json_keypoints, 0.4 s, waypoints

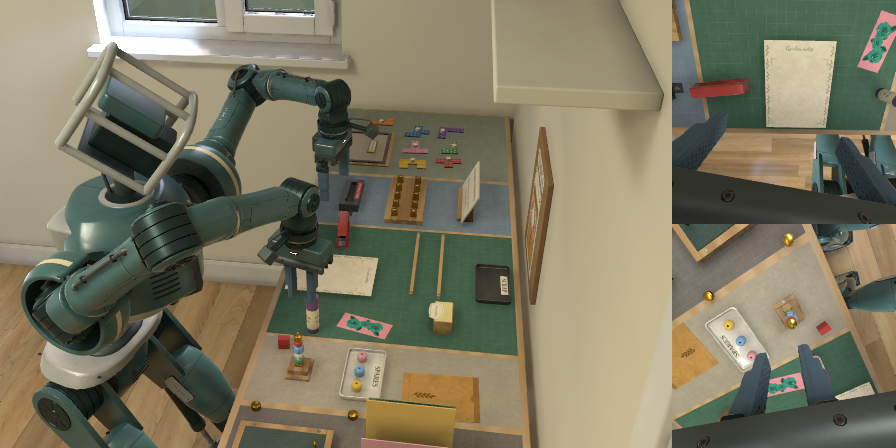R 359 40 201, 0 0 -100, -100 8 0, 30. L 288 392 237, 0 0 -100, 0 -100 0, 110. Base. Camera 853 -1018 1104, -31 78 -54, 93 36 -2
{"right": {"points": [359.5, 40.0, 321.2, 383.7, 37.8, 201.1, 334.3, 42.0, 201.3]}, "left": {"points": [287.6, 392.1, 357.0, 287.5, 327.2, 236.9, 287.5, 457.2, 237.0]}, "base": [0.0, 0.0, 0.000]}

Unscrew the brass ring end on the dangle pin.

{"right": {"points": [346.7, 45.8, 279.3, 363.1, 27.7, 159.3, 329.0, 63.6, 159.4]}, "left": {"points": [287.5, 392.0, 356.9, 287.5, 327.0, 236.9, 287.5, 457.0, 236.9]}, "base": [0.4, 0.5, 0.000]}
